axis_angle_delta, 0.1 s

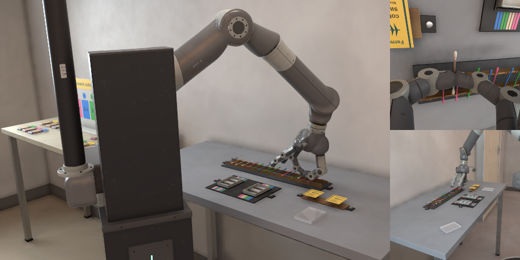R 122 -594 49, 23 12 -97, 85 46 26, 0, tips 0 -10 157, 30 110 169, 0 6 159, -30 105 171. Base. Camera -1118 135 580, 93 -26 -24, -28 -96 -5

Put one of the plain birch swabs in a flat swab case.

position: 1.0 5.2 0.0; rotation: 0.71 -0.71 -0.02 0.8; thumb: 0.0 0.2 -0.1; index: 0.0 -0.1 0.0; middle: 0.0 -0.3 -0.2; ring: 0.0 -0.1 0.0
base: 0.0 0.0 0.0
